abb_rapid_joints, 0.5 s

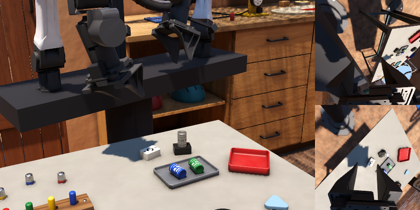R joints -4 14 106 53 73 58, 397 -238 136, 14 28 -95, 85 46 26, 54. L joints 61 -18 137 29 90 -37, 221 68 138, 26 -46 -85, 95 -6 32, 75. Camera 1123 -700 428, -75 56 -35, 60 80 -3
T_ROB_R: MoveAbsJ [-3.9,14.3,106.0,52.6,73.4,57.7], vmax, fine, tool0;
T_ROB_R: g_MoveTo 54.0;
T_ROB_L: MoveAbsJ [60.6,-17.8,137.1,29.1,90.0,-37.1], vmax, fine, tool0;
T_ROB_L: g_MoveTo 75.0;

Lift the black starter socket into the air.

T_ROB_R: MoveAbsJ [-3.3,22.1,103.1,49.1,71.8,78.8], vmax, fine, tool0;
